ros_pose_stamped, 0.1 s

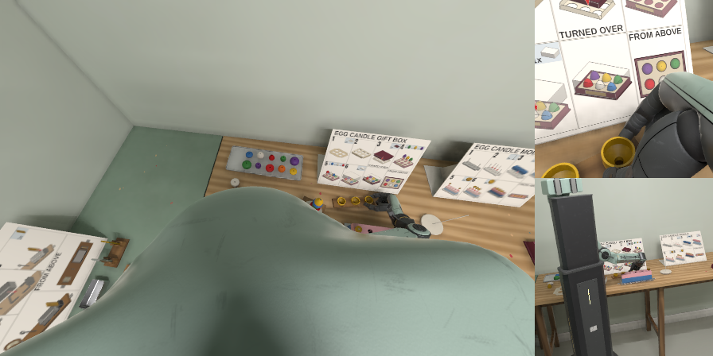R 252 -583 833, 49 32 -81, 55 -83 0, 19, tips 20 29 149, 20 83 151, 8 52 90, -13 48 80. Base. Camera 90 -15 1684, 43 -10 -90, -23 -97 0
pose: {position: {x: 0.2520, y: -0.5828, z: 0.8332}, orientation: {x: -0.910, y: -0.275, z: -0.298, w: 0.088}}
gripper: {position: 0.0193}
thumb: {thumb_x: 0.0196, thumb_y: 0.0293, thumb_z: 0.1489}
index: {index_x: 0.0199, index_y: 0.0830, index_z: 0.1505}
middle: {middle_x: 0.0081, middle_y: 0.0523, middle_z: 0.0896}
ring: {ring_x: -0.0133, ring_y: 0.0485, ring_z: 0.0799}
base: {forward: 0.0000, left: 0.0000, turn_left: 0.000}

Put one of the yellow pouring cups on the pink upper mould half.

pose: {position: {x: 0.2520, y: -0.5828, z: 0.8331}, orientation: {x: -0.910, y: -0.275, z: -0.298, w: 0.088}}
gripper: {position: 0.0049}
thumb: {thumb_x: 0.0206, thumb_y: 0.0346, thumb_z: 0.1473}
index: {index_x: 0.0209, index_y: 0.0766, index_z: 0.1489}
middle: {middle_x: 0.0081, middle_y: 0.0523, middle_z: 0.0856}
ring: {ring_x: -0.0133, ring_y: 0.0485, ring_z: 0.0759}
